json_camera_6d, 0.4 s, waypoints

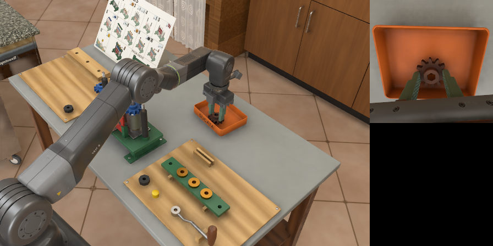R 118 -33 1461, -1 73 68, 66 52 -54, 42. Base. Camera 994, 1 -73 -68
{"arm": {"position": [0.118, -0.033, 1.461], "rotation": [0.747, -0.444, 0.494, 0.664, 0.515, -0.541], "gripper": 0.042}, "base": [0.000, 0.000, 0.000]}

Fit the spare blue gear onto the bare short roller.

{"arm": {"position": [0.113, -0.065, 1.435], "rotation": [0.747, -0.444, 0.494, 0.664, 0.515, -0.541], "gripper": 0.042}, "base": [0.000, 0.000, 0.000]}
